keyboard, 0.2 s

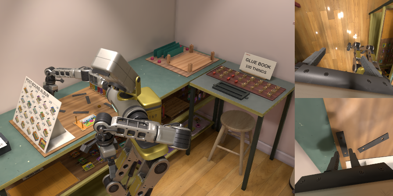R -702 1133 1776, -14 98 -16, 76 0 -65, 30. L -167 856 853, 0 100 0, -41 0 91, 110. Base. Camera 1185, -1 54 84, 100 1 0

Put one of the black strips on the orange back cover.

R> f4
